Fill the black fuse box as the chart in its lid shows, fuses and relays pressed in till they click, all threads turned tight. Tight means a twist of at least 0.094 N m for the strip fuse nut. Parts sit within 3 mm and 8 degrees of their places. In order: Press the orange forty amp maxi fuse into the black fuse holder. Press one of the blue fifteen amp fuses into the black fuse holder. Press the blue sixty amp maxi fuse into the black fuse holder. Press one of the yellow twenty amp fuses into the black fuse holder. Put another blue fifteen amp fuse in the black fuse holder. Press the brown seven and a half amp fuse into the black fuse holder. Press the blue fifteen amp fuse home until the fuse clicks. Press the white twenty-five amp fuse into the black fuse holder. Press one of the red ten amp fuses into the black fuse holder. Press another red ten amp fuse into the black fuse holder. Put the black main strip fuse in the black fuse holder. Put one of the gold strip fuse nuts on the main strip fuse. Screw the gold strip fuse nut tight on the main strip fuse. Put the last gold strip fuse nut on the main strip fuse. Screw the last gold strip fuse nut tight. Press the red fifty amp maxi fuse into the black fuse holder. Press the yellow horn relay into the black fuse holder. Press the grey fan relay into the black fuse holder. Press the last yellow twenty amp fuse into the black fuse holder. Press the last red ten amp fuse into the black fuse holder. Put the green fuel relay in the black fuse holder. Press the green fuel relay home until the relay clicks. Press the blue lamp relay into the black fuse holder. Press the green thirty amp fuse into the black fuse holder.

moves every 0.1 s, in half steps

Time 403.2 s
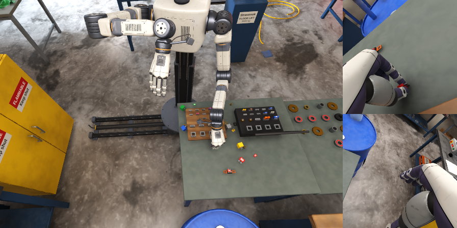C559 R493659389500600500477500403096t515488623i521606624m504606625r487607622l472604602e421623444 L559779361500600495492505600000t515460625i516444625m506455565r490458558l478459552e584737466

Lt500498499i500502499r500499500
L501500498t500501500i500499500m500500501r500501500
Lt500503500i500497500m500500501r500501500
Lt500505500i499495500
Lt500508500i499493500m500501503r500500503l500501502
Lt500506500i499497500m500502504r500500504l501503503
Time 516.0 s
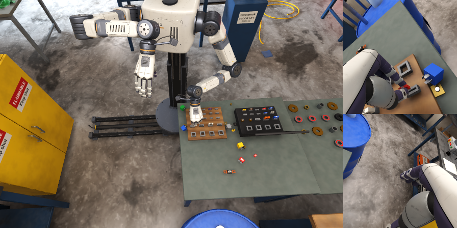C559 R478659389500600500477500403096t515488623i521606624m504606625r487607622l472604602e406623444 L529768396500600495494505600000t515462624i516447626m506456567r490460559l479460553e596728472

Le501498498
Lm500500497l500499498
hold
Lm500499498r500499499
Le481516523
L498500499e459530546
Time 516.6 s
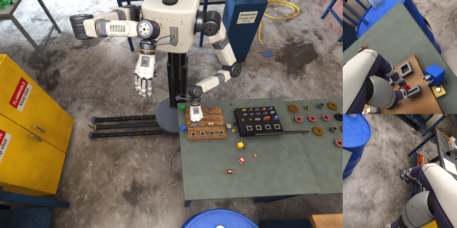C559 R478659389500600500477500403096t515488623i521606624m504606625r487607622l472604602e406623444 L530768396501600495494505600000t515462624i516447626m506455563r490458556l478459551e594729473

L497500500r499498499e445534556
Le444530555
Le440528554
Le437524551
Le445516540
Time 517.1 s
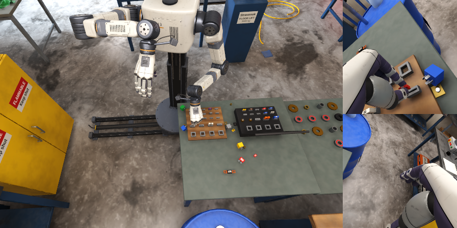C559 R478659389500600500477500403096t515488623i521606624m504606625r487607622l472604602e406623444 L529768396500600496494504600000t515462624i516447626m506455563r490457556l478459551e578737487

L500500500
hold
hold
L503484500
L509468502
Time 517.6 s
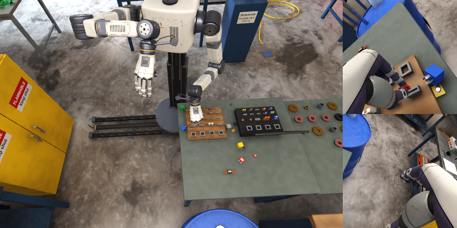C559 R478659389500600500477500403096t515488623i521606624m504606625r487607622l472604602e406623444 L530767396501600496494504600000t515462624i516447626m506455563r490457556l478459551e575738489

L533462504
L562470507
L583482509
L590494510
L593500510
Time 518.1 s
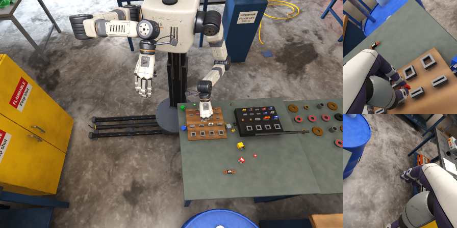C559 R478659389500600500477500403096t515488623i521606624m504606625r487607622l472604602e406623444 L546760398500600496494505600000t515462624i516447626m506455563r490457556l478459551e587733493

L593500510
L592500511
L590500510
L593500510
L595502511
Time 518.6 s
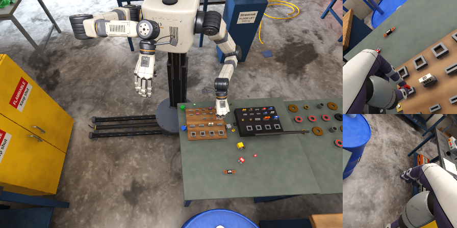C559 R477659389500600500477500403096t515488623i521606624m504606625r487607622l472604602e406623444 L571760401500600495494505600000t515462624i516447626m506455563r490457556l478459551e604722503

L592502511
L592500511
L590500510
L590500510
L593500510
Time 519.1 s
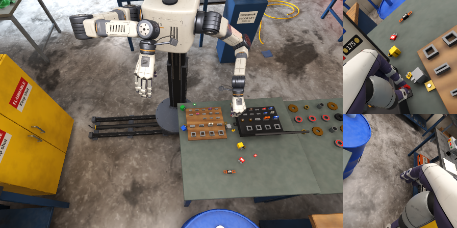C559 R478659389500600500477500403096t515488623i521606624m504606625r487607622l472604602e406623444 L595760405500600495494505600000t515462624i516447626m506455563r490457556l478459551e615709511

L593500510
L592500511
L592500511
L593500510e522462508
L593500510e504492508
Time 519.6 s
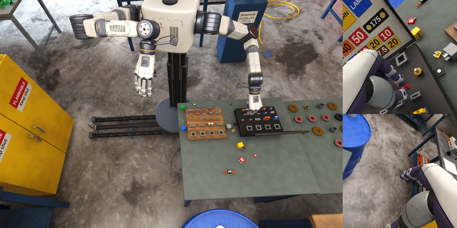C559 R478659389500600500477500403096t515488623i521606624m504606625r487607622l472604602e406623444 L620760408500600495494505600000t515462624i516447626m506455563r490457556l478459551e623697515

L590500510e494508508
L582502511e492512501
L560512509e488520495
L533520504e489520494
L513514500e495510496
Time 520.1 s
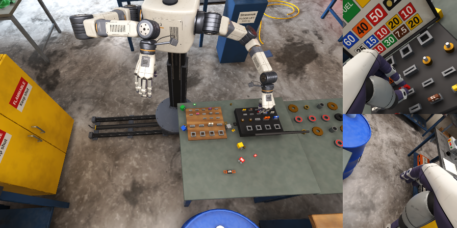C559 R478659389500600500477500403096t515488623i521606624m504606625r487607622l472604602e406623444 L638762410500600495494505600000t515462624i516447626m506455563r490457556l478459551e621700515

L503506500e498502499
hold
hold
L500506500502504501500
L502512501502508501500
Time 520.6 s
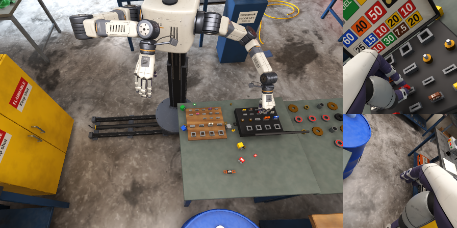C559 R477659389500600500477500403096t515488623i521606624m504606625r487607622l472604602e406623444 L639763410500600496495504600000t515462624i516447626m506455563r490457556l478459551e621700514

L502516501502506501500
L500516503
L499512504
hold
hold
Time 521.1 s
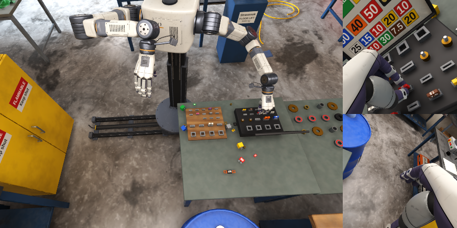C559 R477659389500600500477500403096t515488623i521606624m504606625r487607622l472604602e406623444 L639765410500600496498504600000t515462624i516447626m506455563r490457556l478459551e621700514

hold
L505510504t503486495i503516494
L509512505504500501500t503483494i503518493
Li504519492
hold
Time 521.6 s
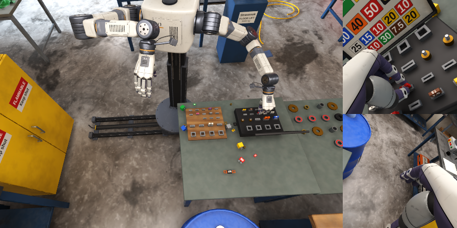C559 R477659389500600500477500403096t515488623i521606624m504606625r487607622l472604602e406623444 L640765410499600497498503600000t517461624i519447626m506455563r490457556l478459551e621700513

L496512505i501520491
L493512505
L493510505
hold
hold
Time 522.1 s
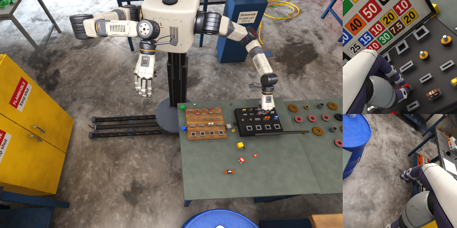C559 R478659389500600500477500403096t515488623i521606624m504606625r487607622l472604602e406623444 L639766410499600497498503600000t515461624i517447626m506455563r490457556l478459551e621700513

hold
L493512505t503481492i503522490
L491514505
L491514505
L495514506502500501500
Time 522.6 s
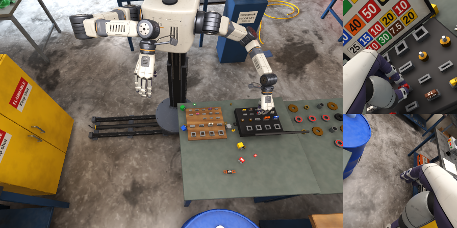C559 R478659389500600500477500403096t515488623i521606624m504606625r487607622l472604602e406623444 L638766411500600497497503600000t515461623i517447626m506455563r490457556l478459551e621700514

L503514505
L511512506
L509512505
hold
hold
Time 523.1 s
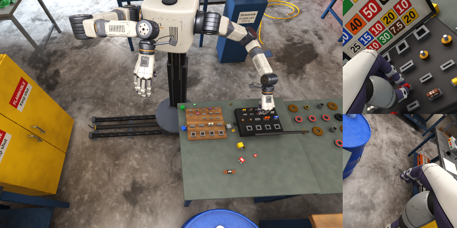C559 R477659389500600500477500403096t515488623i521606624m504606625r487607622l472604602e406623444 L639766410499600496498504600000t516461623i518447626m506455563r490457556l478459551e621700513

hold
L506514505i503523489
L509514505t502481492i503524489
hold
L505514507t502480492
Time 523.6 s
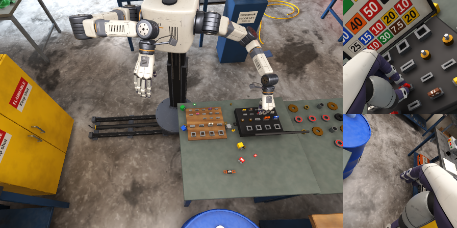C559 R477659389500600500477500403096t515488623i521606624m504606625r487607622l472604602e406623444 L640766410499600496498504600000t516461623i517447626m506455563r490457556l478459551e621700513

L498514506
L492514506
hold
L495514506
hold
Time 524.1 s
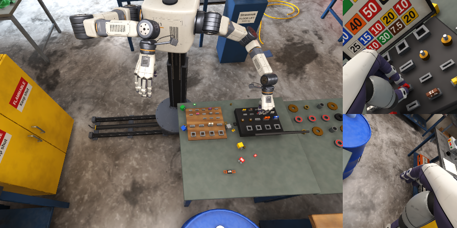C559 R478659389500600500477500403096t515488623i521606624m504606625r487607622l472604602e406623444 L639766411499600496497504600000t515461623i517447626m506455563r490457556l478459551e621700513

hold
L500506503t504482493i504523489
L500500500500500500500t503487495i503517493
L500500500t501495498i501506498
Lt499500500i498499500
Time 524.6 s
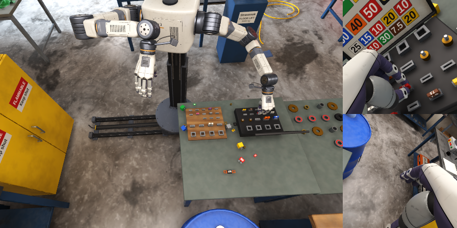C559 R478659389500600500477500403096t515488623i521606624m504606625r487607622l472604602e406623444 L639766410500600496497504600000t517462624i522447626m506455563r490457556l478459551e621700514

Lt498502500i495496500
Lt499504500i498495500
Lt499508500i498491499m500501505r500502504l500501502
Li498493499m500500505r500501503l501502505
Lt500502500i499496499m500503506r500502507l500501504
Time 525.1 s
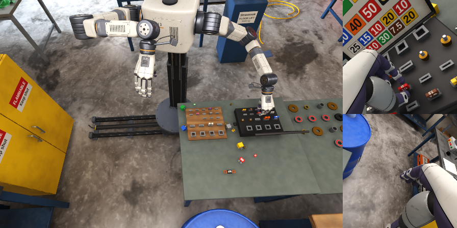C559 R478659389500600500477500403096t515488623i521606624m504606625r487607622l472604602e406623444 L639766411500600496497504600007t515469624i516438625m506456566r490458559l478460553e621700514

L500496500m500500506r500500504
L500484500500496500500m500500505r500500504l500500502
L500474500500488500500m500499504r500500502
L500478500502468501500i500501500r500500502l501500502
L500490500502450501500t500497501i500504501r500501503l501501503
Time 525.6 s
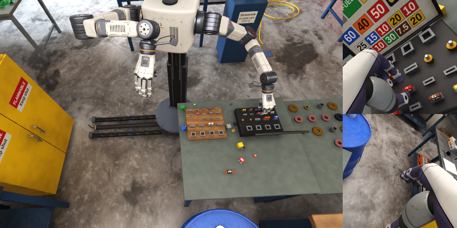C559 R478659389500600500477500403096t515488623i521606624m504606625r487607622l472604602e406623444 L639762411499600497486503599006t515468624i516437625m507457573r490459564l478460557e620701515

L500494497502440501500
L498494499502434501500t500497500i500505500
L500494500502434501500t500499500
L500494500502434501500t500495499i501507498r500500499l500500499
L500494500502434501500t500497500i500502500l501500500
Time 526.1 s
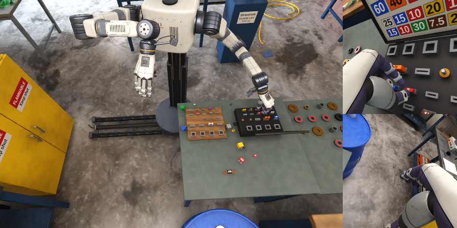C559 R477659389500600500477500403096t515488623i521606624m504606625r487607622l472604602e406623444 L639760411499600497433501575000t515465624i516444625m507457574r490460566l479461559e606718512

L498496499503434500500t500496499i501504499
L498496499503434500500t500501500i500498500
L500496500503436500500t500500501i500499500
L500496500504436501500t500501501
L500498500504440501500
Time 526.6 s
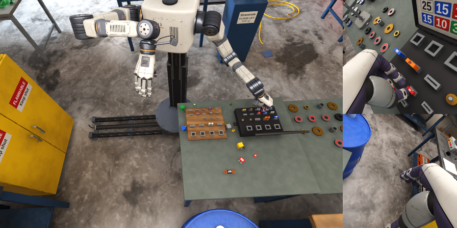C559 R478659389500600500477500403096t515488623i521606624m504606625r487607622l472604602e406623444 L639759411500600498404500529000t515463625i516444625m507457574r490460566l479461559e595729497

L498502499503452500500e483514449
L500508500501468498500
L500506500500484500500
L500504500
hold
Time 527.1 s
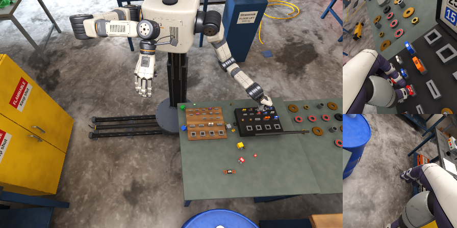C559 R478659389500600500477500403096t515488623i521606624m504606625r487607622l472604602e406623444 L639760411500600499400500497000t515463625i516444625m507457574r490460566l479461559e592731489

hold
L501512498503502500500
L502524501504502501500
L500530503504500501500
L499528502503500503500
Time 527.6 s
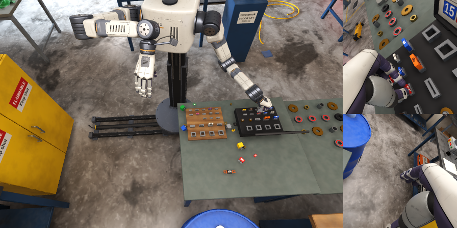C559 R478659389500600500477500403096t515488623i521606624m504606625r487607622l472604602e406623444 L639763411500600502400500498000t515463625i516445625m507457574r490460566l479461559e592732489

L497530503505500504500
L496538505
L496536502505500504500t500499499
Li500503500
hold
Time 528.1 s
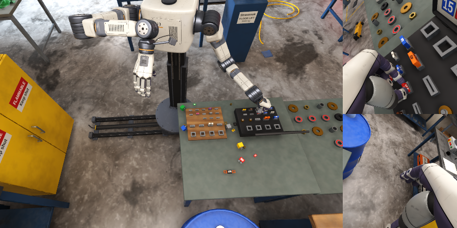C559 R476659389500600500477500403096t515488623i521606624m504606625r487607622l472604602e406623444 L638765411499600503400499498000t514461623i515439627m507456574r490460566l479461559e592732488

Lt501498500i501508498
L502526504t502493498i502514495m500500498r500500498l500499498
L503512503498500499500t502488497i503518493m500500497r500500497l500500497
L504492498497500497500m500500497
L503474497497500497500t502487496m500500497r500500497l501500497
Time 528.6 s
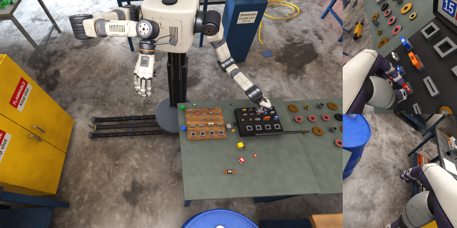C559 R477659389500600500477500403096t515488623i521606624m504606625r487607622l472604602e406623444 L639764411499600502400499498000t514463624i516443626m507456571r490460563l479461557e591732489

L503460497i502513495m500500497r500500497e514492499
L499470502t501492497m500500497l501499498
Lt500504502i499496502m500500502r500501503l500499504
Ll500499504
L501500498
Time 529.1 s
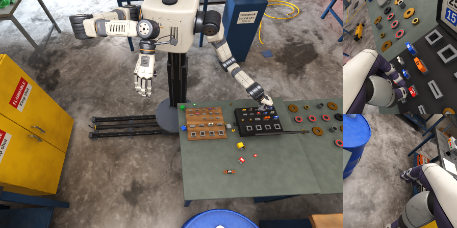C559 R477659389500600500477500403096t515488623i521606624m504606625r487607622l472604602e406623444 L639759411500600501400500498000t514461624i516445625m507456570r490461564l479460558e593731488

Lt501501500m500500502r500500502l500500501
Lm500500503l500501501
L500500500500506497500t500507500i499493500r500499501
L497498500501516496500t500507500r500499501
L497496500501532493500
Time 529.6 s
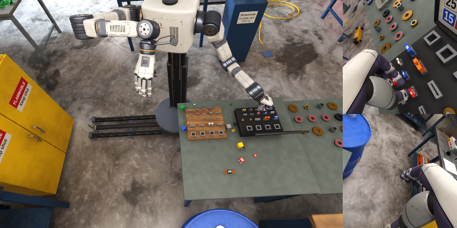C559 R478659389500600500477500403096t515488623i521606624m504606625r487607622l472604602e406623444 L639758411502600501400502503003t515467625i515440626m507456574r490460566l479461559e594731490

L497496500501546490500
L496496502500556487500
L494496501502562486500e535468568
L494496501504562485500
L494496501507560485500
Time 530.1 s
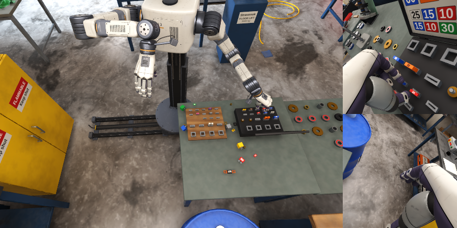C559 R478659389500600500477500403096t515488623i521606624m504606625r487607622l472604602e406623444 L638757411514599500415512551006t515469625i515438626m507456574r490460566l479461559e601724506

L494494501507560485500
L496494499510560485500e551438542
L494496501513560485500
L494496501513560485500
L494496501514558486500
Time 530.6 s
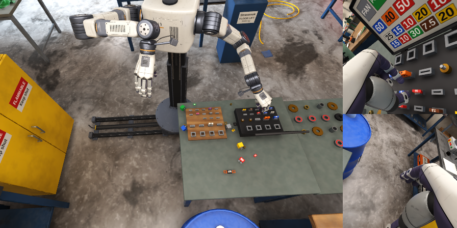C559 R478659389500600500477500403096t515488623i521606624m504606625r487607622l472604602e406623444 L637756411528596499457513589006t515469625i515438626m507456574r490460566l479461559e614708516

L496496499516558484500
L497504500515548489500e536448501
L497514500509532492500
L498516499505516494500
L500510500503506497500
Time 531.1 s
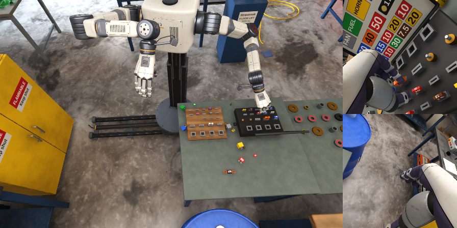C559 R478659389500600500477500403096t515488623i521606624m504606625r487607622l472604602e406623444 L637757410537593497494505600006t515469625i515438626m507456574r490460566l479461559e622696517

L500502500
hold
hold
L499518502
L499536502501500498500
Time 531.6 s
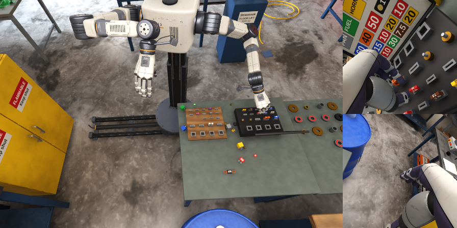C559 R478659389500600500477500403096t515488623i521606624m504606625r487607622l472604602e406623444 L637760411537593498494505600006t515469625i515438626m507456574r490460566l479461559e622697516

L500540500
L500532500
L500518500
hold
hold
Lt500494500i501506500
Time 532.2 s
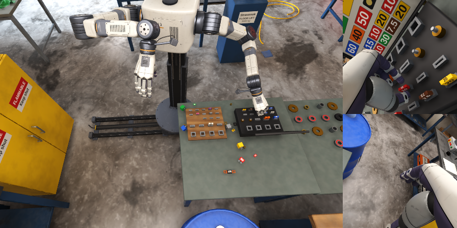C559 R478659389500600500477500403096t515488623i521606624m504606625r487607622l472604602e406623444 L637766411538593498494505600006t515469625i515438626m507456574r490460566l479461559e620700515

hold
Lt500494500i501507500
Lt500495500i501507500
Lt500495500i501506500
Lt500496498i500505498
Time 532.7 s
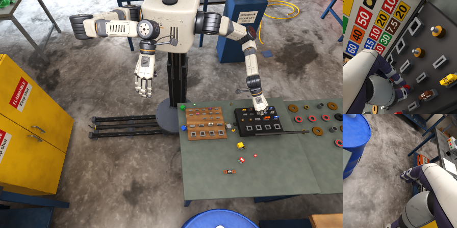C559 R478659389500600500477500403096t515488623i521606624m504606625r487607622l472604602e406623444 L637765411538593498494505600000t515462625i516445626m507456574r490460566l479461559e620700515

Lt501492496i501509496m500500498r500500498l500500498
L502502501t501486494i502512494m500500497r500500497
L500500503m500500497l501500497
L500492503i502510495m500500497r500500497
L500480500t501487496m500500497r500500497l501499498
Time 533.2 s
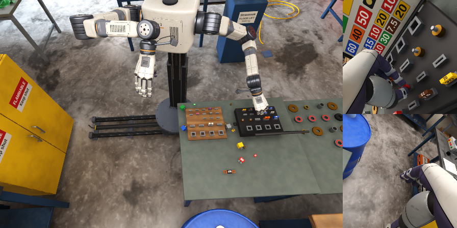C559 R478659389500600500477500403096t515488623i521606624m504606625r487607622l472604602e406623444 L637765411537593498494504600000t515461624i516446625m507456570r490460562l479461556e620700516

L498464499t501489496i502513495m500500497r500500497l501500498
L497462500m500500497r500500497l500500498
L500476500
L500492500m500500497r500499497l500500498
hold
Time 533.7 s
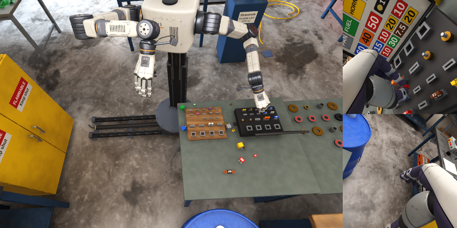C559 R478659389500600500477500403096t515488623i521606624m504606625r487607622l472604602e406623444 L637759411538593498494504600000t515461624i516446625m507456566r491460558l479460553e622697516

Lm500500497l500499498
hold
L500500500m500499498r499499499e479528506
Le460554508
Lt502488496r499499499l500499499e450564507
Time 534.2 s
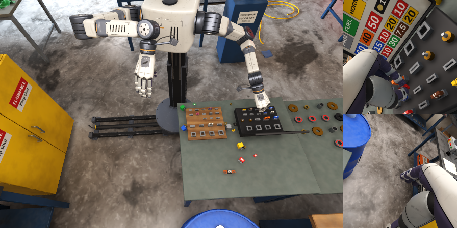C559 R478659389500600500477500403096t515488623i521606624m504606625r487607622l472604602e406623444 L637759411537593498494505600000t515461624i516446625m507455563r490459557l478459552e618702517

L500500500e446564502
Le452554499
Lr500498499
hold
hold
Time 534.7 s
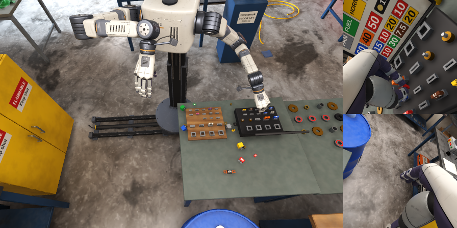C559 R478659389500600500477500403096t515488623i521606624m504606625r487607622l472604602e406623444 L637758411538593498494504600000t515461624i516446625m507455563r490457556l478458551e609713517

L503502500501500506500
L506502499500500516500
L508504499498498527500
L511504499497498534500
L513506500498498537500
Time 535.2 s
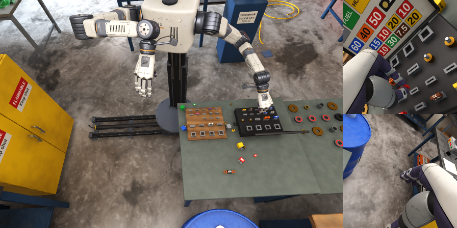C559 R478659389500600500477500403096t515488623i521606624m504606625r487607622l472604602e406623444 L638760410517598497493504600000t515461624i516446625m507455563r490457556l478458551e613709517

L513508500499500536500
L508514499498500527500
L504516498499498517500
L501512498
L500504500
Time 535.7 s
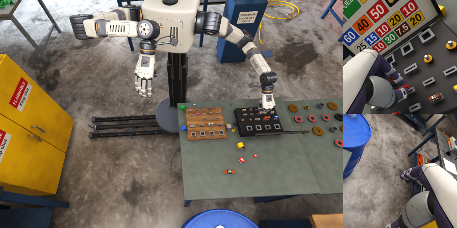C559 R478659389500600500477500403096t515488623i521606624m504606625r487607622l472604602e406623444 L639763410500600496491504600000t515461624i516446625m507455563r490457556l478458551e616706515

hold
hold
L500508503498504499500
L500516503496508499500
L500518503497506500500
L500516503502502501500
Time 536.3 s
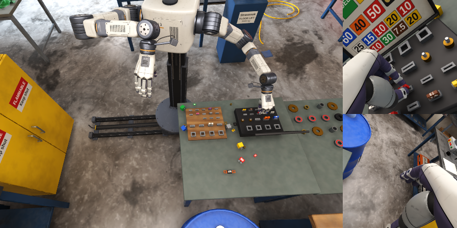C559 R478659389500600500477500403096t515488623i521606624m504606625r487607622l472604602e406623444 L639765411500600494495506600000t515461624i516446625m507455563r490457556l478458551e616706515

L500514503
hold
hold
hold
L505512504t503485494i503517493
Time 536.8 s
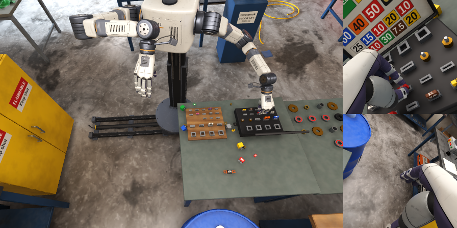C559 R477659389500600500477500403096t515488623i521606624m504606625r487607622l472604602e406623444 L639765411500600494495506600000t515461624i516446625m507455563r490457556l478458551e616706515

L509514505t503484494
L509514505i503518492
hold
L497512503
L490512502t498484494i495519491
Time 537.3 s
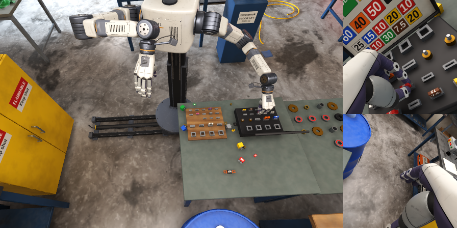C559 R477659389500600500477500403096t515488623i521606624m504606625r487607622l472604602e406623444 L640766411500600494494506600000t519461624i527448625m507455563r490457556l478458551e616706515

L490512502
Lt500483493
Lt504483493i500517492
hold
L502510501t505482493i501519491
